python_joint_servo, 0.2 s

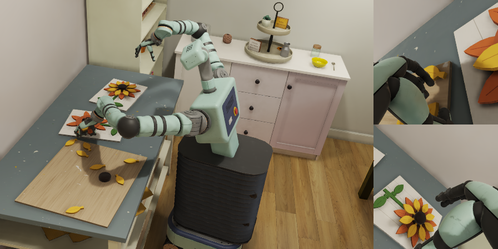R joints 147 68 -82 107 -118 108 -144, 516 -111 299, 0 0 -100, 100 0 0, 81, tips 13 -10 103, 18 89 104, 3 90 105. L joints 107 81 -90 108 -147 93 -110, 614 330 34, 2 0 -100, -76 -65 -1, 25, tips 13 -14 91, 13 -65 92, 5 -37 62. Torso joints 101. Base. Camera -250 1630 1173, 23 -80 -56, -94 -34 10
right.servo_j([2.558, 1.194, -1.439, 1.860, -2.055, 1.882, -2.518])
right.gripper.move(0.081)
right.move_thumb(0.013, -0.010, 0.103)
right.move_index(0.018, 0.089, 0.104)
right.move_middle(0.003, 0.090, 0.105)
left.servo_j([1.869, 1.413, -1.571, 1.879, -2.568, 1.631, -1.923])
left.gripper.move(0.025)
left.move_thumb(0.013, -0.014, 0.091)
left.move_index(0.013, -0.065, 0.092)
left.move_middle(0.005, -0.037, 0.062)
torso.move(0.101)
base.move(0.000, 0.000, 0.000)

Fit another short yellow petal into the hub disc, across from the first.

left.servo_j([1.873, 1.443, -1.597, 1.899, -2.601, 1.732, -1.852])
left.move_thumb(0.013, -0.013, 0.091)
base.move(0.000, 0.000, 0.001)
